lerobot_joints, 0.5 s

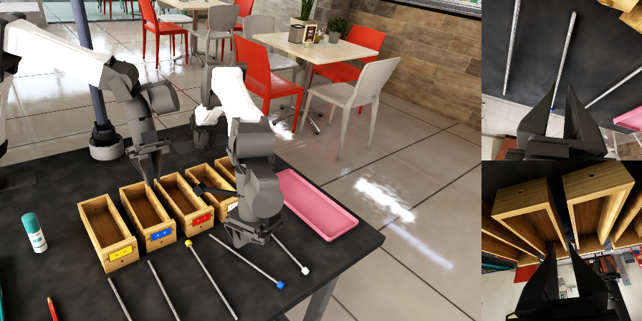R joints 63 22 88 50 119 55, 299 60 905, 56 5 -83, -6 100 1, 22. L joints 13 49 51 69 97 34, 528 183 864, 21 7 -98, -36 93 -1, 20. Camera 922 -90 1402, -70 45 -56, 49 87 9
{"right_j1.pos": 63.2, "right_j2.pos": 22.4, "right_j3.pos": 87.9, "right_j4.pos": 49.8, "right_j5.pos": 118.7, "right_j6.pos": 54.7, "right_grip.pos": 30, "left_j1.pos": 13.5, "left_j2.pos": 49.3, "left_j3.pos": 50.9, "left_j4.pos": 69.0, "left_j5.pos": 96.7, "left_j6.pos": 34.2, "left_grip.pos": 27}

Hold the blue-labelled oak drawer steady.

{"right_j1.pos": 60.7, "right_j2.pos": 25.3, "right_j3.pos": 90.8, "right_j4.pos": 44.0, "right_j5.pos": 117.0, "right_j6.pos": 51.9, "right_grip.pos": 30, "left_j1.pos": 14.1, "left_j2.pos": 49.2, "left_j3.pos": 58.2, "left_j4.pos": 60.2, "left_j5.pos": 99.0, "left_j6.pos": 34.3, "left_grip.pos": 27}
